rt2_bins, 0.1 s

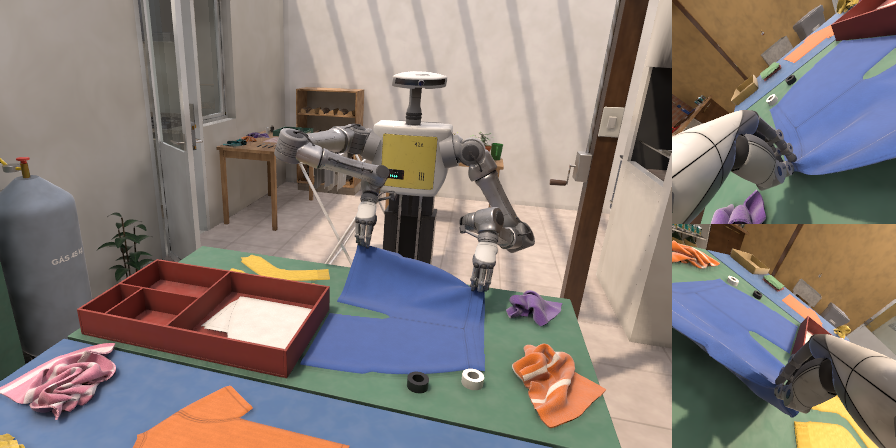R 445 -84 948, 9 0 -100, 100 0 9, 0, tips 18 49 132, 22 64 136, 6 60 134, -11 57 131. L 540 311 883, 8 0 -100, -100 1 -8, 0, tips 18 -46 133, 28 -58 135, 6 -60 134, -11 -54 132. Base. Camera 2003 248 1595, -90 -26 -34, -28 96 2

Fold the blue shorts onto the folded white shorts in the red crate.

0 134 128 135 128 128 128 255 128 128 128 128 128 128 128 128 128 128 128 128 130 128 132 128 128 128 255 128 128 128 128 128 128 128 128 128 128 128 128 128 128 128
